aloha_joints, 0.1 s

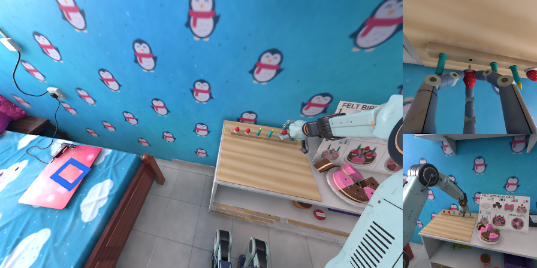R joints 17 24 100 58 24 -140, 600 -106 81, 56 14 -81, 17 94 29, 24, tips 0 -21 146, 17 10 146, -17 10 145. Torso joints 149. Base. Camera 58 226 615, 63 14 -77, 21 -98 0
[0.293, 0.413, 1.748, 1.016, 0.417, -2.451, 0.17, 0.000, -0.021, 0.146, 0.017, 0.010, 0.146, -0.017, 0.010, 0.145, 0.149, 0.000, 0.000, 0.000]

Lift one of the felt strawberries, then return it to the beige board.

[0.321, 0.333, 1.754, 0.858, 0.459, -2.265, 0.06, 0.000, -0.019, 0.146, 0.015, 0.008, 0.145, -0.016, 0.009, 0.145, 0.149, 0.000, 0.000, 0.000]
